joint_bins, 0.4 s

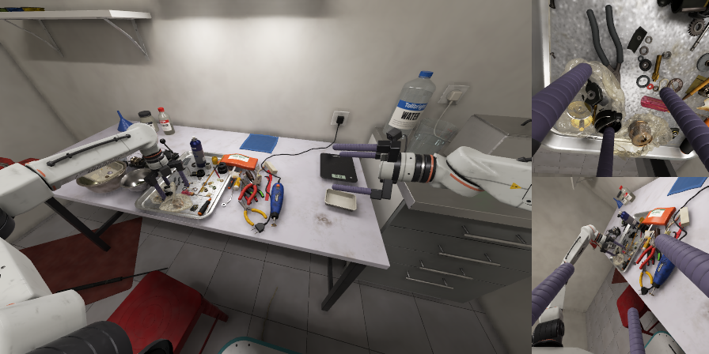R joints 153 56 28 119 34 -38 99, 562 -86 1027, 25 94 -25, 95 -29 -13, 116. L joints 122 75 53 88 -46 -100 -109, 577 532 777, 1 -9 -100, 51 -85 9, 99. Torso joints 546. Camera 136 19 1313, 74 17 -65, 23 -97 0

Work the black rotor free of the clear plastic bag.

128 128 128 128 128 128 128 255 126 123 128 124 129 129 120 246 128
